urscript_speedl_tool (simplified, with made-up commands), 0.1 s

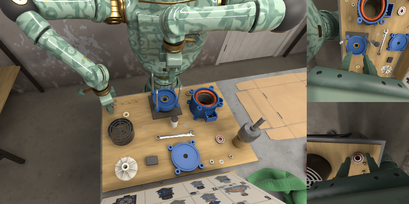R -219 631 430, 0 100 0, -44 0 90, 46. L 58 443 447, 0 100 0, 2 0 -100, 35. Base. Camera 1483, -2 81 59, 100 2 0

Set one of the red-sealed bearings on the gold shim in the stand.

right: speedl(in_tool([0.004, -0.002, 0.004, 0.00, 0.00, 0.00]), a=5)
right: rq_move(241)
left: speedl(in_tool([0.199, -0.008, -0.013, -0.02, -0.02, 1.70]), a=5)
left: rq_move(193)
set_base([0.000, 0.000, 0.00])
